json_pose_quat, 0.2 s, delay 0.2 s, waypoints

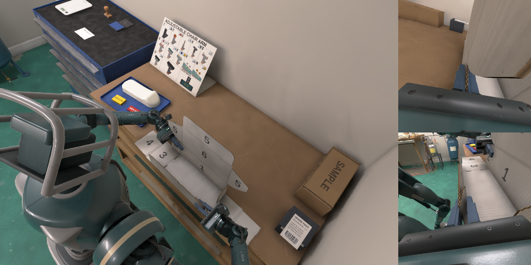R 340 -194 859, 3 94 -34, 99 2 14, 11. L 475 51 872, 0 -98 -21, -100 0 2, 2. Base. Camera 43 -411 1845, 46 38 -80, 70 -71 5
{"right": {"position": [0.340, -0.194, 0.859], "rotation": [0.367, -0.543, -0.611, -0.443], "gripper": 0.011}, "left": {"position": [0.475, 0.051, 0.872], "rotation": [0.450, 0.553, -0.545, 0.441], "gripper": 0.002}, "base": [0.000, 0.000, 0.000]}

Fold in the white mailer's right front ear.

{"right": {"position": [0.341, -0.275, 0.874], "rotation": [0.339, -0.515, -0.663, -0.425], "gripper": 0.027}, "left": {"position": [0.474, 0.048, 0.868], "rotation": [0.451, 0.558, -0.545, 0.434], "gripper": 0.000}}
